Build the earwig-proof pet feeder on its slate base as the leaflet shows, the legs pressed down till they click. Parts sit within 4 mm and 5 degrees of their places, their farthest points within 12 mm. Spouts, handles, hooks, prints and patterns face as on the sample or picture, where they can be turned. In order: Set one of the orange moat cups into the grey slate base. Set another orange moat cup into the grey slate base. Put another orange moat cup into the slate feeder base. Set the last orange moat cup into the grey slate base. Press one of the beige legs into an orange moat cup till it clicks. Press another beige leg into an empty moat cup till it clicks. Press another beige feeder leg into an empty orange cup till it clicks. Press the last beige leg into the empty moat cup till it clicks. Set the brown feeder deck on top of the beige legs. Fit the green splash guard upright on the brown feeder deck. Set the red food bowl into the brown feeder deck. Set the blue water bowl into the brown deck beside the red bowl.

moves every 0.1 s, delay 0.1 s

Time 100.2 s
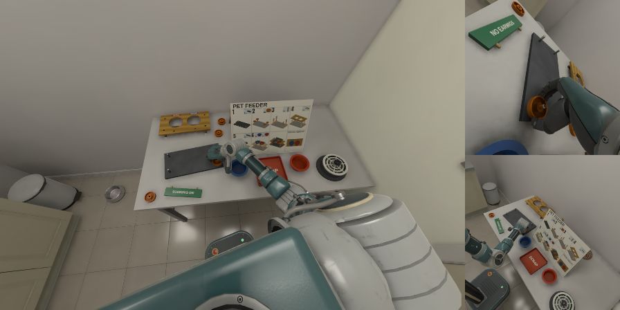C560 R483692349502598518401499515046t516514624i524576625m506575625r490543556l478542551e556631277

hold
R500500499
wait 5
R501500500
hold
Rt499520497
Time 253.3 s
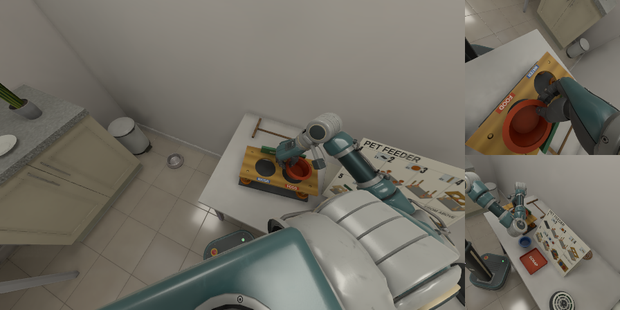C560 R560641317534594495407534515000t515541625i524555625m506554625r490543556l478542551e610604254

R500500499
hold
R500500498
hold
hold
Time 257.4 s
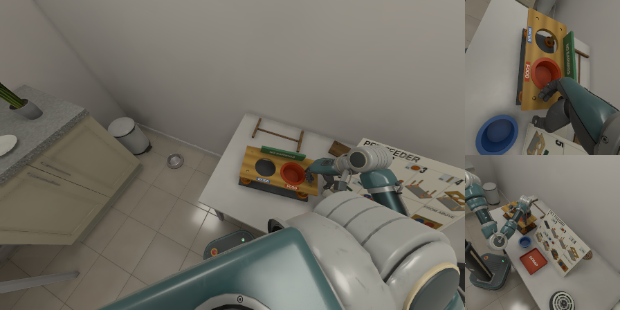C560 R590647300527593474437538568040t515519624i524574626m506574625r490540566l478539560e602606221

R526511477498521499500e483504476
R524516478498521499500e482505481
R520523482497520500500e482508486
R514530488498520500500
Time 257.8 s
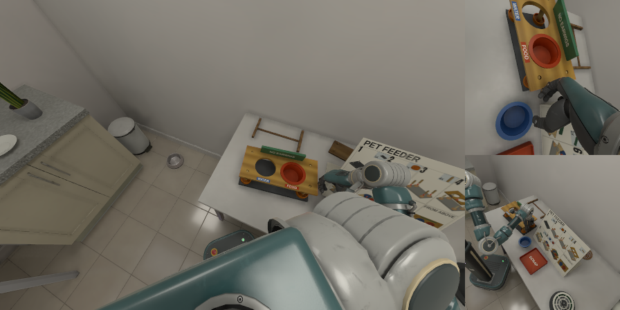C560 R600652291519592465460540582040t515519624i524574626m506574625r490540566l478539560e595607211

R507532495498517500500
R502529498499512500500
R499520501499506499500
hold
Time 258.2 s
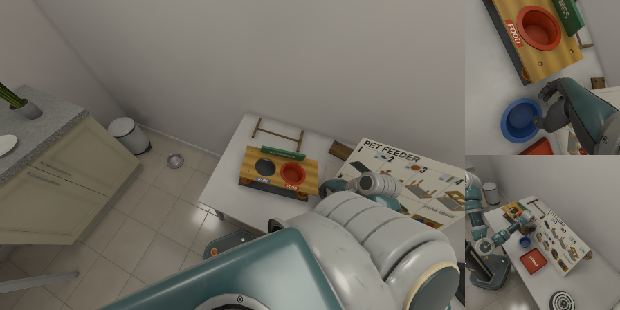C560 R603664288510591460477541588040t515519624i524574626m506574625r490540566l478539560e589611208

R498502501
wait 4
R499499501
hold
hold
hold
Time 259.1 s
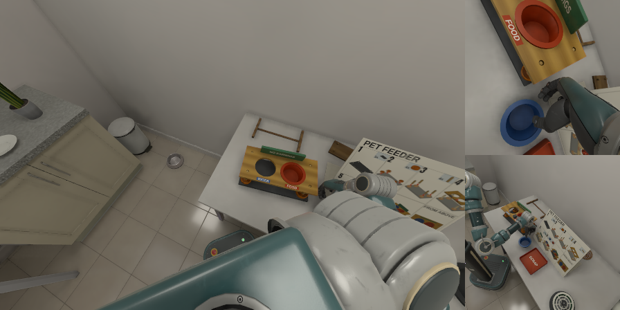C560 R603665289511591459478542588040t515519624i524574626m506574625r490540566l478539560e588612209

R499508500t500505500i500494500m500495500
R499516499501500501500
R498520499t500505500i500494500m500495500
R498517499t500504500i500494500m500495500
R498512500t500504500i500494500m500495500
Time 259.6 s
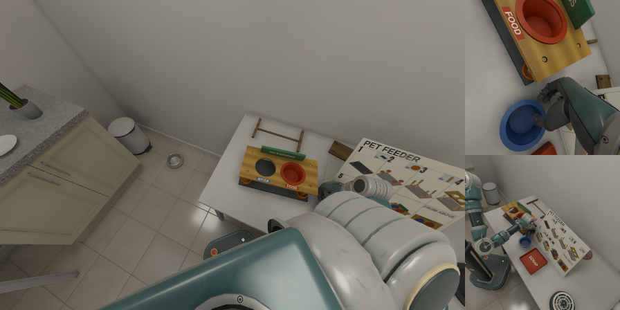C560 R603670288510591460478541588030t515524624i524568626m506570625r490540566l478539560e587613209

R499508500t500504500i500494500m500495500
R499504499t500504500i500494500m500495500
R500501498t500504500i500494500m500495500
R500499497t500504500i500494500m500495500
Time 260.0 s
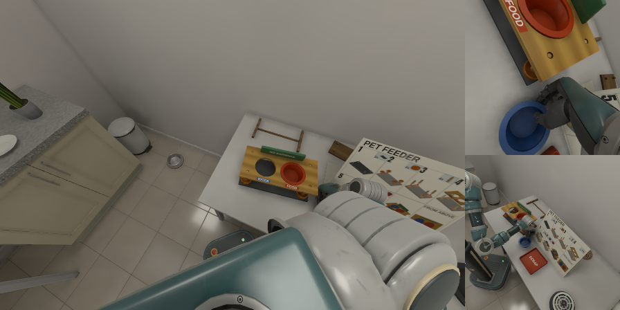C560 R603674288510591460478541588019t515528624i524561626m506564625r490540566l478539560e586614209

R500499497t500505500i500493500m500495500
Rt500505500i500493500m500495500
R499500499t500505500m500495500
Rt500505500m500495500
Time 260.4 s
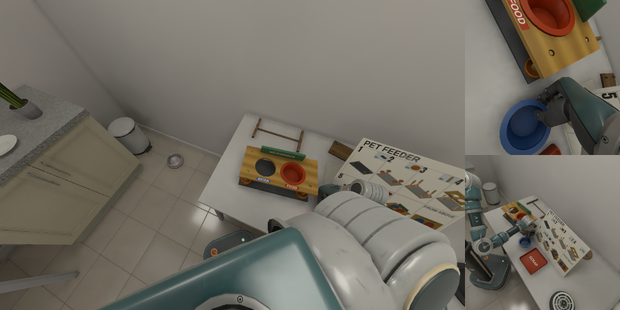C560 R603674287510591460478541588007t515533624i524554626m506557625r490540566l478539560e585613208

Rt500500499m500495500
Rt500506498i499493498m500499499
Rt501512496i498491497m500498498r500500497l501501498
Rt502517495i497490497m499496497
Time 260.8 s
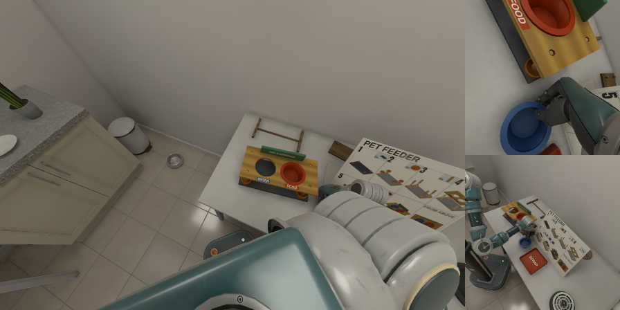C560 R603674287510591460478541588004t515533625i524552626m506552625r490540566l478539560e585613208

Rr500500497l501501497
Ri497491496r500500497l501500497
R499500500m500498499
Rt504515495r500500497l500500498
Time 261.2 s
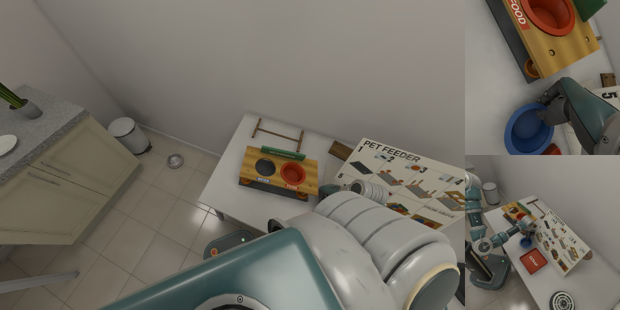C560 R603674287510591460478541588000t513535624i524550626m505550623r490540562l479540557e585613208

R499495500r500500497l500500498
R499485500
R499472501501498500500t505516495r500501497l500501498
R498460501501493500500i498495498l500501498
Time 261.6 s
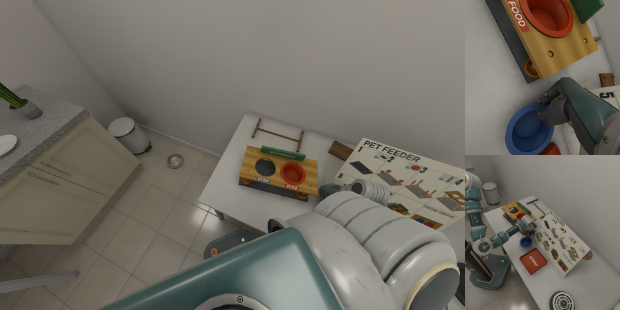C560 R603671287510591460478541588000t513535624i524548625m506550623r490540559l479540554e586613207

R494452504501488500500
R488447511501483500500e524487510
R479451521501481500500m500497498r500501499l500501499
R470459530501480500500
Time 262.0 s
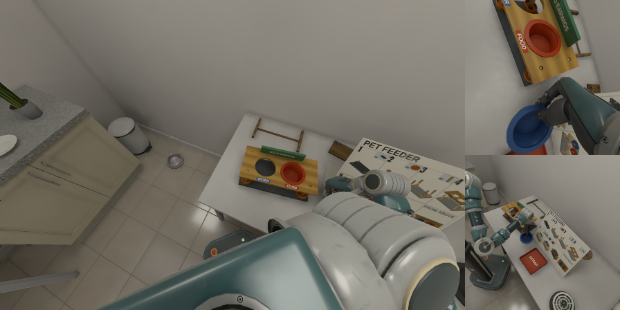C560 R601654289516592464465540585000t513535624i523548625m506551624r490541557l478541552e593607208

R463470537501480501500
R459479541501480501500t507517495r499501499
R457486541501481501500
R454489538502481501500
